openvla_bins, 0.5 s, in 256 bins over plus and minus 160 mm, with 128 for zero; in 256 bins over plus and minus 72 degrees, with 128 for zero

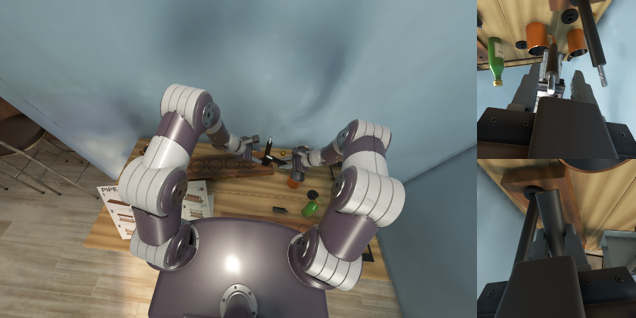R 220 23 867, -61 16 77, -9 96 -27, 26. L 90 -15 784, 68 25 69, 9 -96 26, 46. Base. Camera 891, 0 -54 -84

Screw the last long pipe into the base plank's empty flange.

128 128 129 128 127 128 35 169 136 137 128 129 128 117 128 128 128
